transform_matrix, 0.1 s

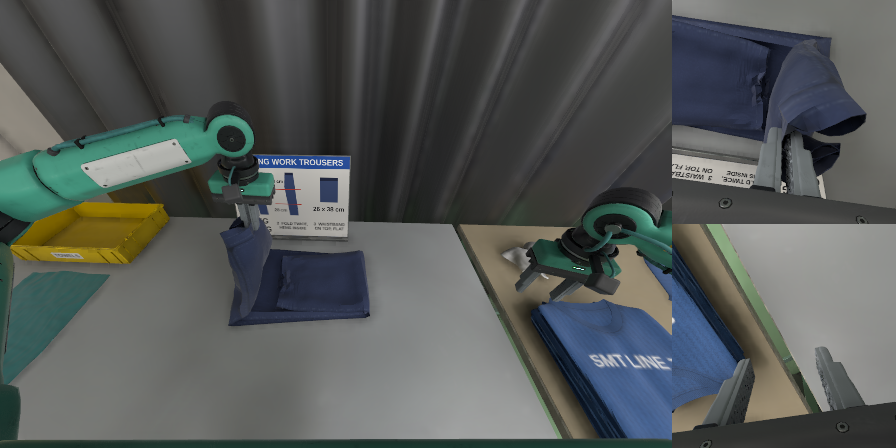R 402 -441 196, 0 1 -100, 33 94 0, 55. L 517 182 290, 0 9 -100, -1 100 9, 6. Base. Head 0 42. Camera 138 -9 630, 74 0 -67, 0 -100 -1
right matrix: -0.944 0.329 -0.005 0.402 0.329 0.944 0.006 -0.441 0.006 0.004 -1.000 0.196; gripper: 0.055
left matrix: -1.000 -0.013 -0.001 0.517 -0.013 0.996 0.089 0.182 0.000 0.089 -0.996 0.290; gripper: 0.006
base: 0.000 0.000 0.000
head: -0.002 0.733

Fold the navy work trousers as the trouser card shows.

right matrix: -0.945 0.328 -0.004 0.403 0.328 0.945 0.002 -0.437 0.005 0.000 -1.000 0.198
left matrix: -1.000 -0.013 -0.001 0.517 -0.013 0.996 0.086 0.187 0.000 0.086 -0.996 0.289; gripper: 0.007
base: 0.000 -0.017 0.000
